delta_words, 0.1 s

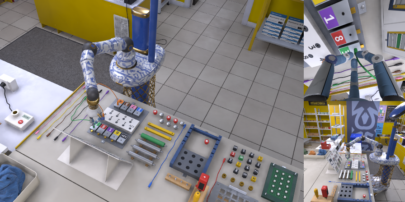R -308 1463 1189, -7 100 -1, -97 -7 -25, 10, tips 0 -11 146, 12 7 147, -12 7 146. Base. Camera 2382, 3 72 69, 100 -4 0

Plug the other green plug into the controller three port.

R right 19 up 37 away 6 tipaway 0 open 2t500497500i501500500m500500500 B500500500
